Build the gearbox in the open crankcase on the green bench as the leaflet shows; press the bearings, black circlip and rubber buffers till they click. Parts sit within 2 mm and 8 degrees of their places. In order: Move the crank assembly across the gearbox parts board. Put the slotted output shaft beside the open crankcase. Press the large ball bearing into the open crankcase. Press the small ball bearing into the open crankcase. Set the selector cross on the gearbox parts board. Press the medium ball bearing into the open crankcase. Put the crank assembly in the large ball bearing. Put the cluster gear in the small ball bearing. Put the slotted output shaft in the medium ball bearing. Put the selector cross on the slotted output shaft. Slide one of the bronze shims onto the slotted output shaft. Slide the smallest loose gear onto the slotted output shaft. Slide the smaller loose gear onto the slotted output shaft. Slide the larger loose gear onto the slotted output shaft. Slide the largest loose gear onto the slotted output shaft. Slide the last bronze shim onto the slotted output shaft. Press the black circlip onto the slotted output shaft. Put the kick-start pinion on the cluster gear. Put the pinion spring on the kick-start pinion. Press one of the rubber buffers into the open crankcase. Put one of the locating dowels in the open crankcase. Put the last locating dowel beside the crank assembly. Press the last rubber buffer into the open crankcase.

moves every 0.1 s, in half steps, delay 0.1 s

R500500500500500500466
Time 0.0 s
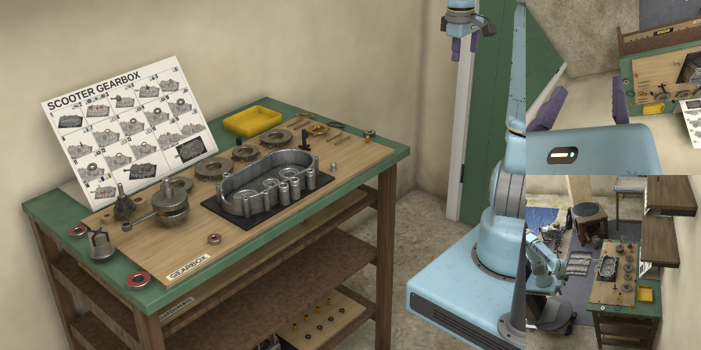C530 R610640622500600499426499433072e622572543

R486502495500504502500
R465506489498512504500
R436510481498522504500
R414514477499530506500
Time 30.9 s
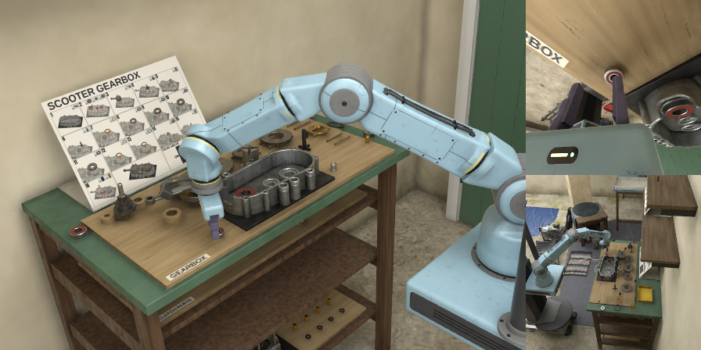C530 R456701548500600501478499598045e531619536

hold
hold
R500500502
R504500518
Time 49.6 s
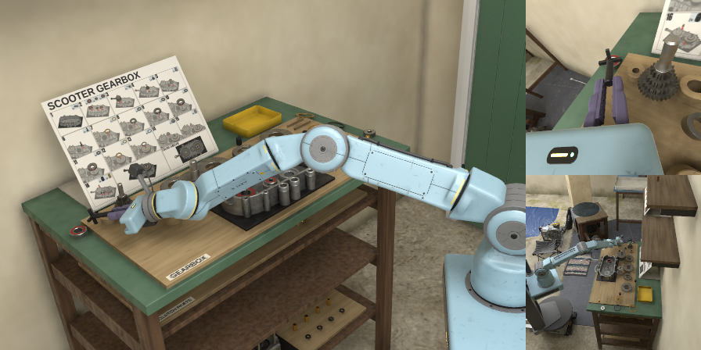C530 R396695559406525523524500597010e521654546

R466510507
R480502506
R486500503
R489508507500502498500
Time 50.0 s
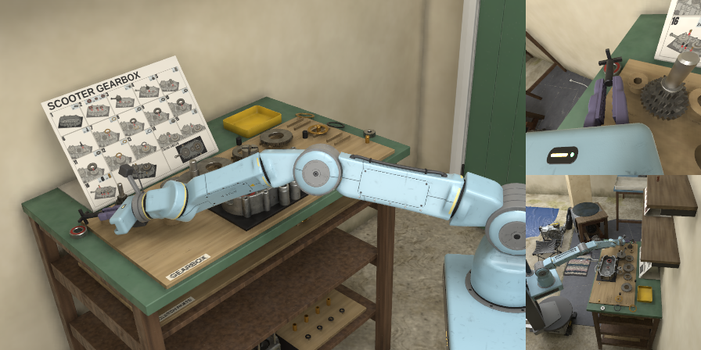C530 R389697561406525524524500597010e516663540

R489512515500504498500
R487506509500502500500
R485496489500498502500
R487500485
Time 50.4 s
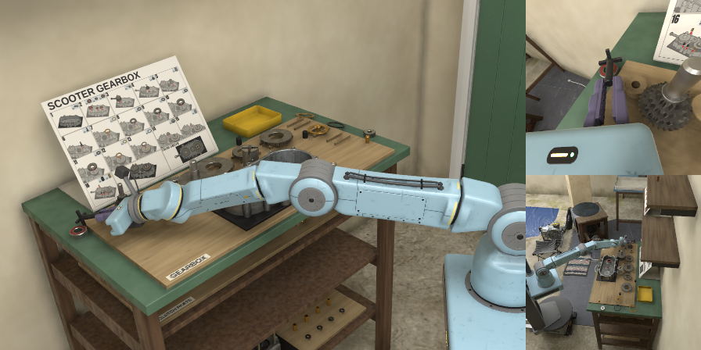C530 R387698563407526525526500597010e514670534

R492514495e495542486
R496522500e497538494
R498520500e500526498
R500504500e500508500
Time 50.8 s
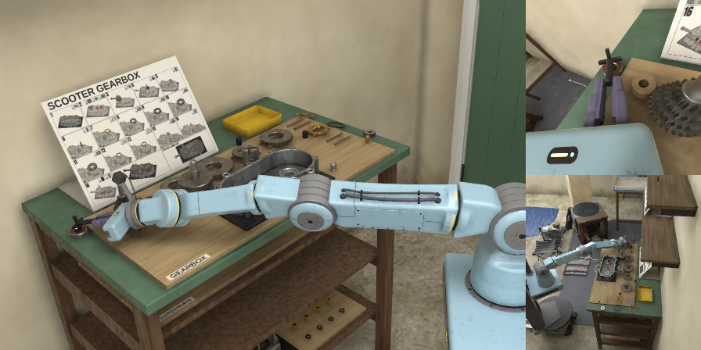C530 R385701561406525524525500597010e512678531

R502506504
R507510509
R509510509500502498500
R508500495e506470518
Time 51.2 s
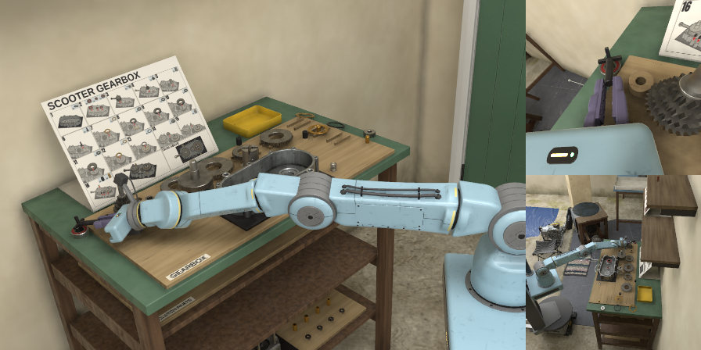C530 R386702562406525524525500597010e513677532

R506492477500500500500e510460521
R515488463497498494500e513436517
R526486452497498488500
R536490449497498484500
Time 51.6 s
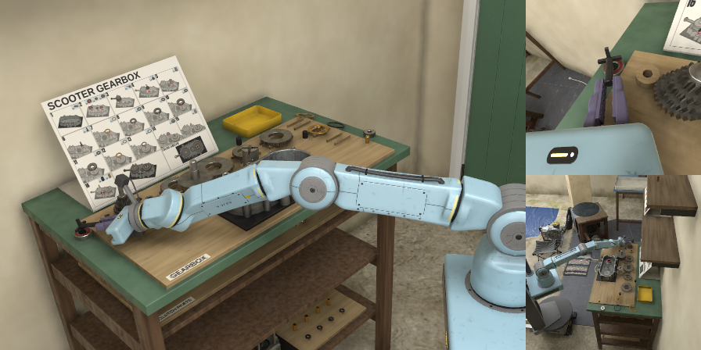C530 R388702558407527524525500597010e514668535

R540496448497500484500
R540498448495500486500
R540496448495500486500
R540496448497500484500
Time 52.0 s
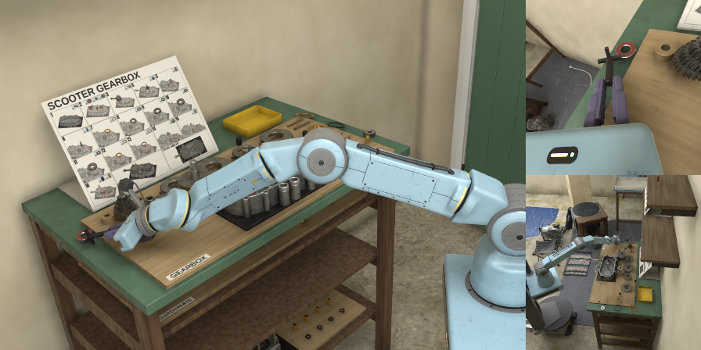C530 R397700545411539522524500597010e518650532

R538496449497500486500e517448464
R540496450497500492500
R542498452
R540500450
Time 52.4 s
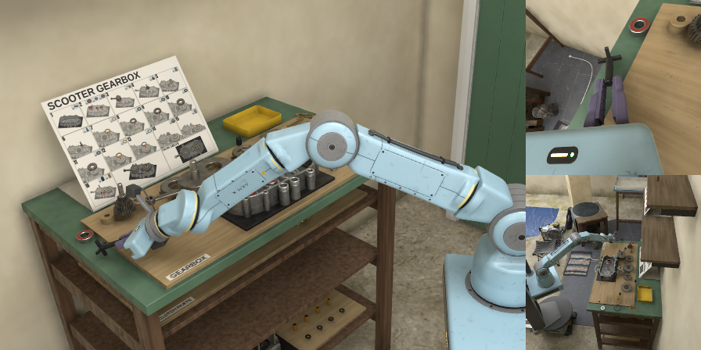C530 R406699534414546521524500597010e522639526

R540500450
R540500450
R540500450
R538502451
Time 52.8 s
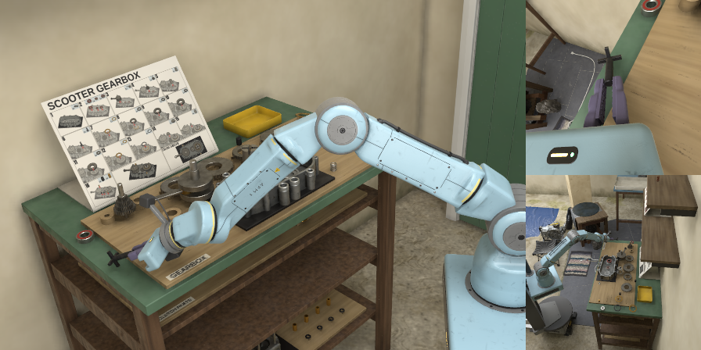C530 R415699523414546521524500597010e526631525

R538502453
R531500461
R522498472
R505488488
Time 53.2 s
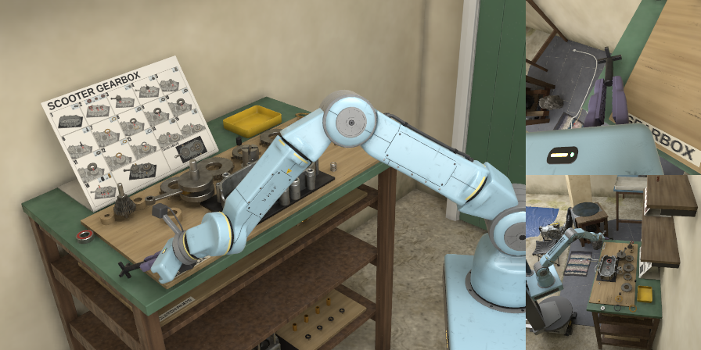C530 R423699514414546521524500597010e529626522

R494476499
R492470505
R498472502
R500480500
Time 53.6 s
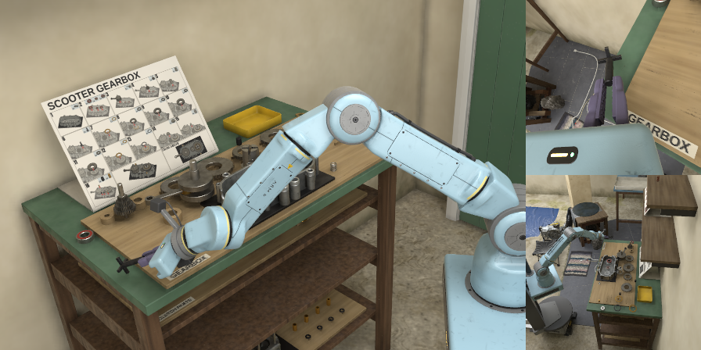C530 R422694513414547521524500597010e530624520

R500492500
hold
hold
R486502519
R471502541502500504500
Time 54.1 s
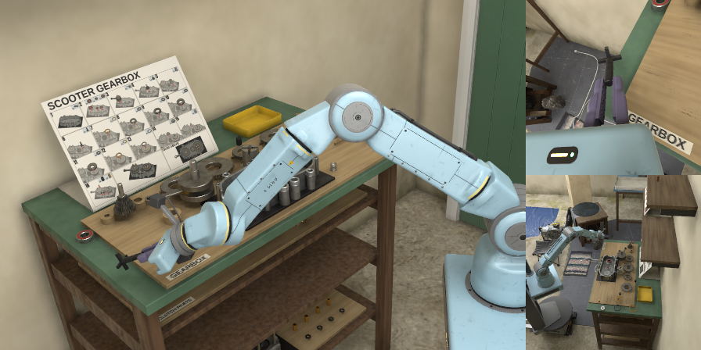C530 R422693513414547521524500597010e531622520

R455504562503500506500
R444504573501500508500
R439506582501500508500
R441504583503500508500
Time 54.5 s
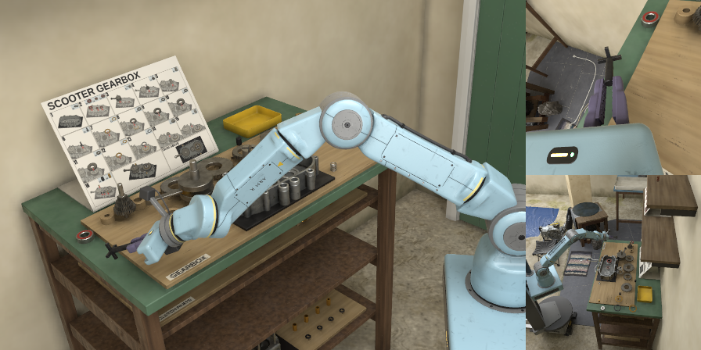C530 R413694526413543522524500597010e527629526

R448504573503500508500
R455504562503500506500
R466502545500500504500
R478500528500500504500
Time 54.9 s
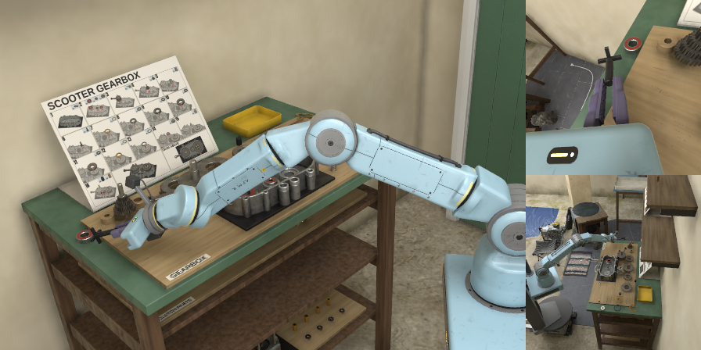C530 R402695540411539523525500597010e522641531

R489500515
hold
hold
hold
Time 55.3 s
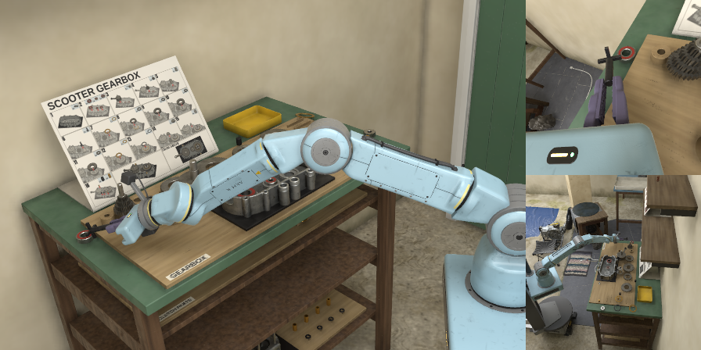C530 R398695546410537523525500597010e520645532

R485502517
R473506532
R474508526
R485502513500500502500
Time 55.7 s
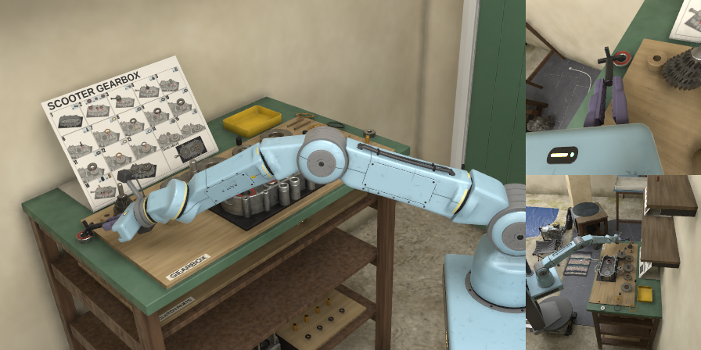C530 R395696550410538523525500597010e518649531

R491502513
R489504517
R487502509
R486500505502500502500e490526501
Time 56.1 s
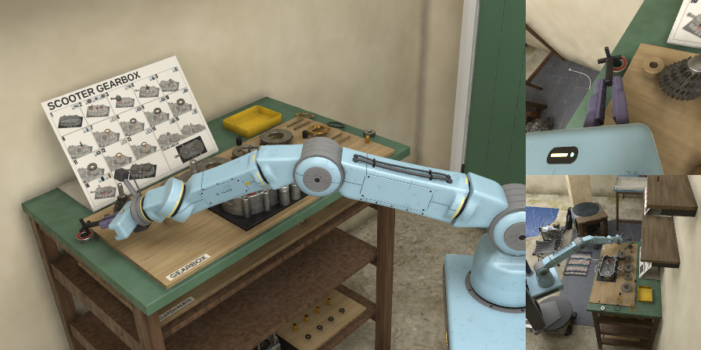C530 R393697553410537523525500597010e516655528

R489498509e499522532
R489504517e498532548
R485508517e497546540
R489510517
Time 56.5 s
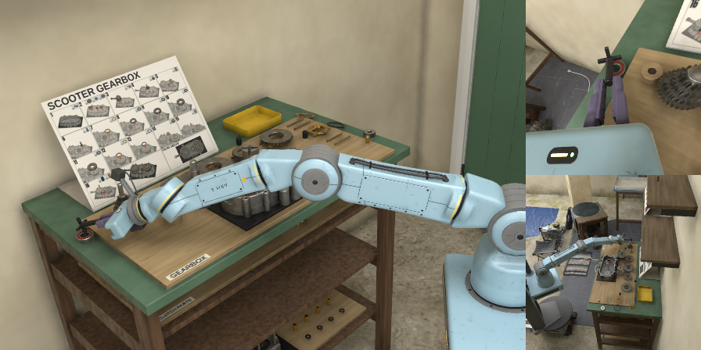C530 R390697555410536523525500597010e515660532

R497514512
R500514502
R502516496
R502514498
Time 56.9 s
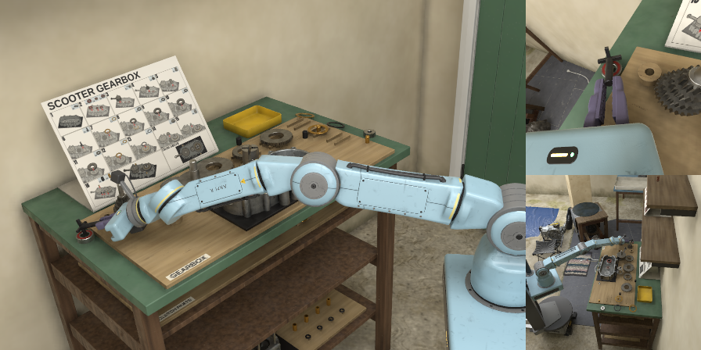C530 R389700557410536523524500597010e515666535

hold
R500502502
hold
hold
R501508490
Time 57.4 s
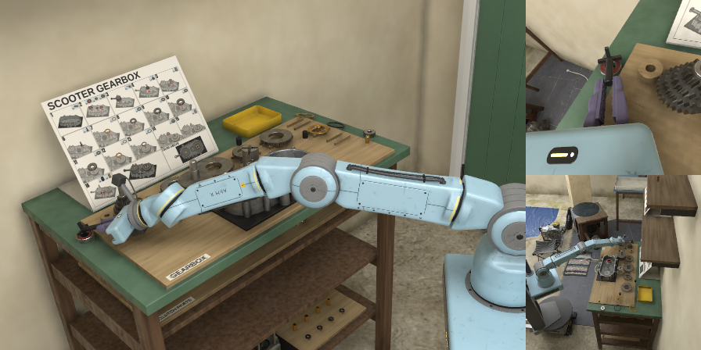C530 R389702557410536523524500597010e514666533

R505512484500498500500e492488458
R505502488e495486446
R511492493498500498500e498478450
R519490484498502496500e502466448
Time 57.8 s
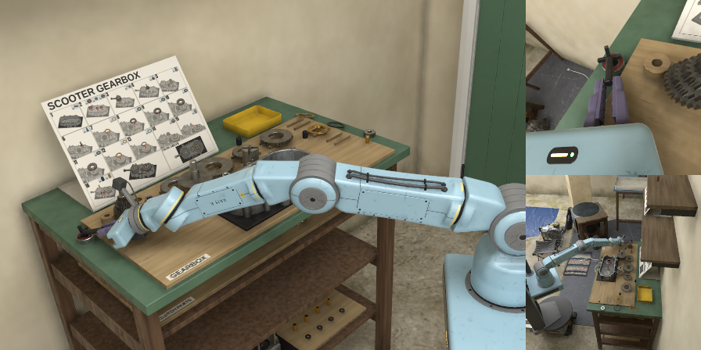C530 R390703555409536522524499597010e513664526

R524492470499502494500e505460443
R529498459499500492500e510458435
R534498457499500492500e510458435
R536496455497500492500e515458439
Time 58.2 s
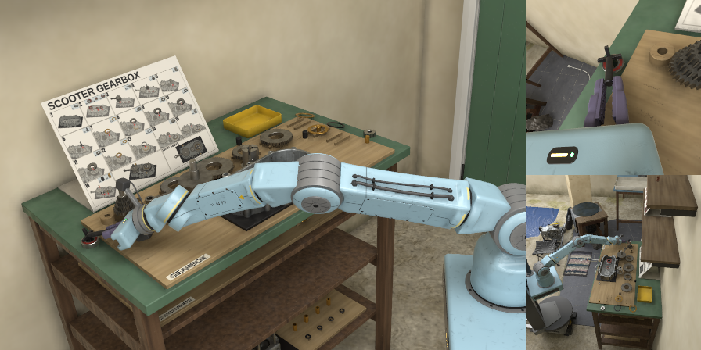C530 R395701549411540522524500597010e514656514

R536498457497500492500e516460448
R534498457499500492500e520460454
R534498455499500492500e518464456
R534498455497500492500e520468454
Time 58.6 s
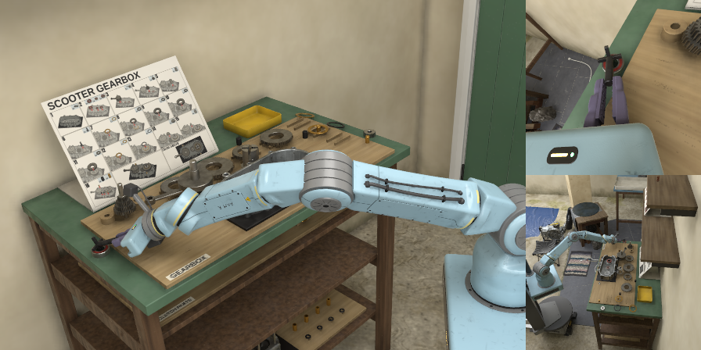C530 R403700540413545522524500597010e518647501

R534500457e520476448
R536500455500500498500e519484440
R536502457e521490436
R535502459e523494438
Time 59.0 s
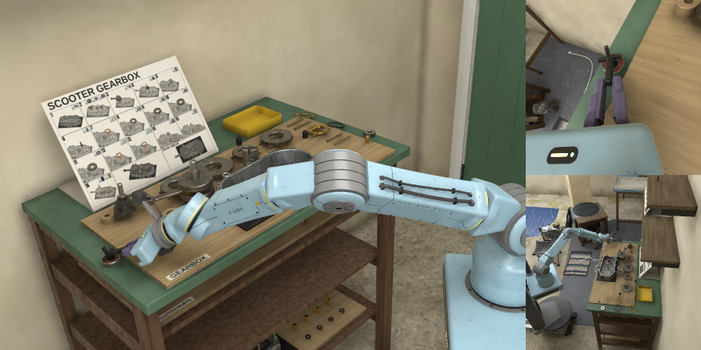C530 R410700530415548521524500597010e522642489

R536500457e525494438
R536500457e525494444
R535498459e526494448
R535500459e528496447
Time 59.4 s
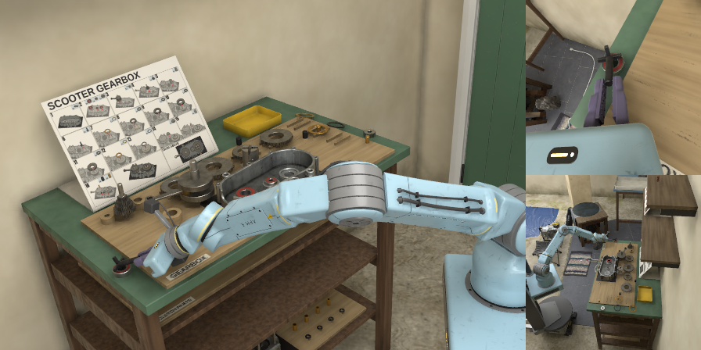C530 R418700521415548521524500597010e527640476

R531500461e524496456
R522498472e520494470
R511492485e511490489
R498482496e505484508
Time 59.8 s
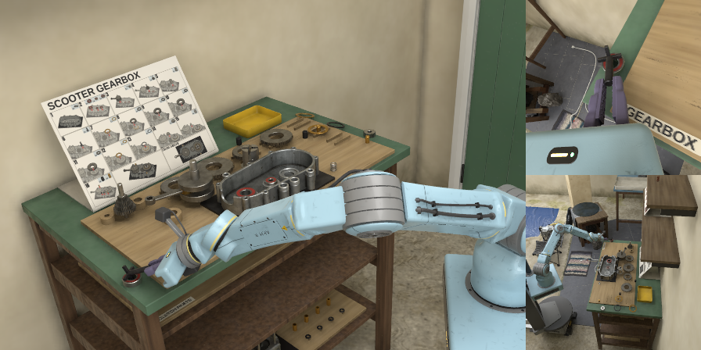C530 R425700513415548522524500597010e533639467

R492474503e502478520
R494472504e504474520
R498472500e505478514
Re505488508
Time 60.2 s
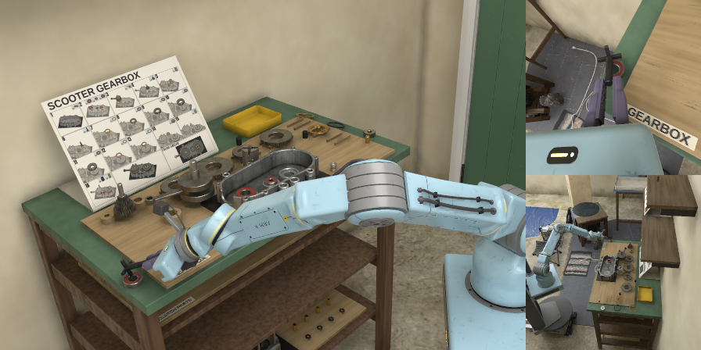C530 R424695513415548522524500597010e534635469

R500496500
hold
hold
R504498506499500494500
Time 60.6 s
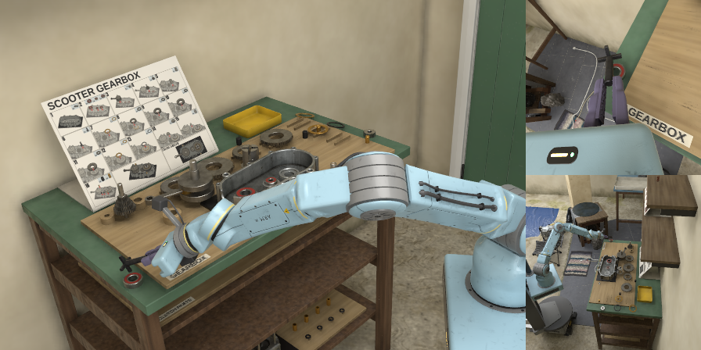C530 R424693513415548522524500597010e534633470

R511492509499498488500
R513488513499498486500e507450560
R511490509501498488500
R509496509501498488500
